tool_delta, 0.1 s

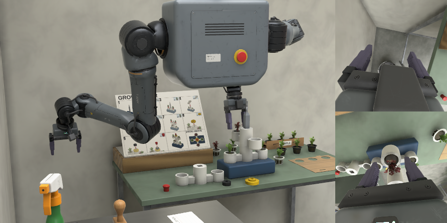R 308 426 1920, 7 98 -20, 94 0 33, 66. L -430 473 1734, -14 90 41, 95 0 32, 94. Base. Camera 624, 0 18 98, 100 2 0

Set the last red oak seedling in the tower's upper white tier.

R508501461502502512500 L500501500 B500500500
